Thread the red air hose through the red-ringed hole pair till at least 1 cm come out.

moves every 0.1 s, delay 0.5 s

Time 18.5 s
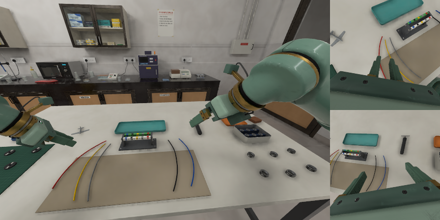C527 R536551326477580556592499538110e613539293 L415574328533585540578500438024e379559244

L501500500
L500499499500500500500
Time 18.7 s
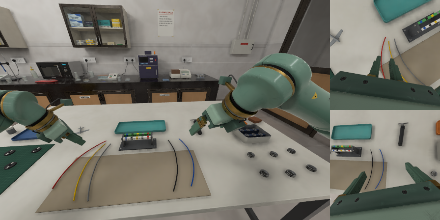C527 R538559325483586548595501532110e612541295 L416579335525591533580499441024e384556252

hold
hold
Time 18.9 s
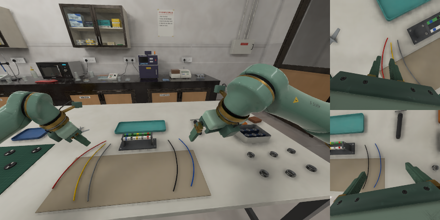C528 R538565325489591540597500526110e611542296 L417584337521594529582500442024e387556256

hold
hold
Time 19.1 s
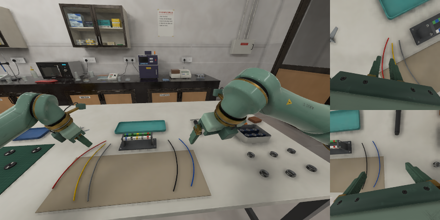C528 R539567324490592538597500524110e610543296 L418585338519594528582500443024e388556257

R500498499
hold
hold
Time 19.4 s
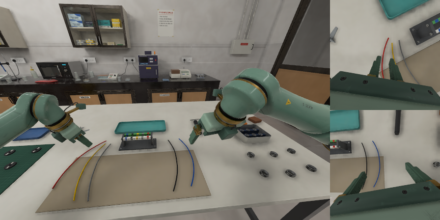C527 R538567324490592538597500524110e610543296 L418585338519594528582500443024e388556257

L501505504500498500500
L502512508500496500500
L502515508500496500500
L501516505500496500500
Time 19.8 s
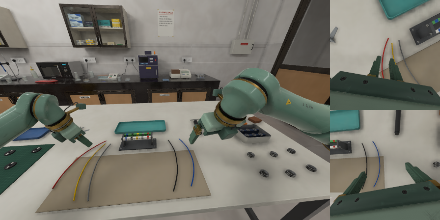C527 R538567324490592538597500524110e610543296 L418585338519594528582500443024e388556257

L500513502
L500508500
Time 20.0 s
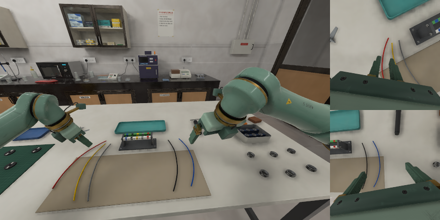C527 R538567324490592538597500524110e610543296 L418585338519594528582500443024e388556257

L500505499
L500504499
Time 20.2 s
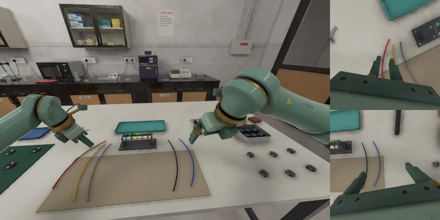C527 R538567324490592538597500524110e610543296 L418588340518594528584500445024e389557258

hold
hold
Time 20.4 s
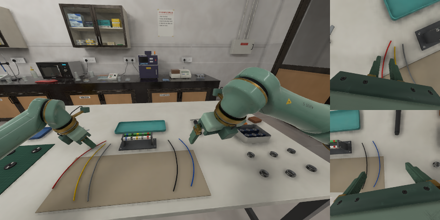C527 R538567324490592538597500524110e610543296 L418592341517594528585500448024e390559258

L500500499500500500490
L500500499500500500476
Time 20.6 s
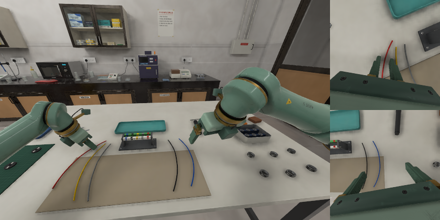C527 R538567324490592538597500524110e610543296 L418594342517594528586500448024e391560258

hold
L500498500
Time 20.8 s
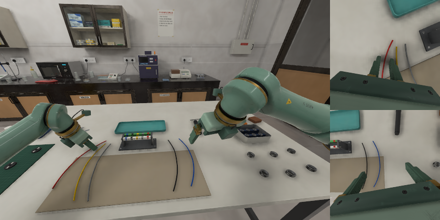C527 R538567324490592538597500524110e610543296 L418595341517594528586500448024e390560258

L500492499500499500500
L501485498501498500500
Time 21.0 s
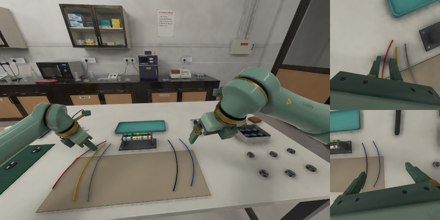C527 R538567324490592538597500524110e610543296 L418595342517594529586500448024e390560258

L503477497501497500500
L507470495501497499500e499490502
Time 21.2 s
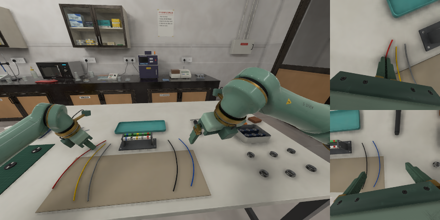C527 R538567324490592538597500524110e610543296 L418595341517594529586500448002e390561258

L514464492501496499500
L521462488501495499500
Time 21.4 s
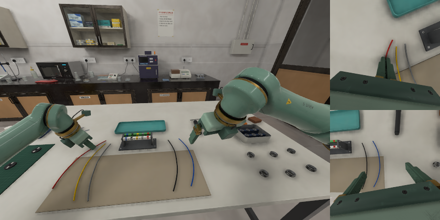C527 R538567324490592538597500524110e610543296 L418595341517594528586500448002e390560258

L529464485502494500500
L534471484502494499500
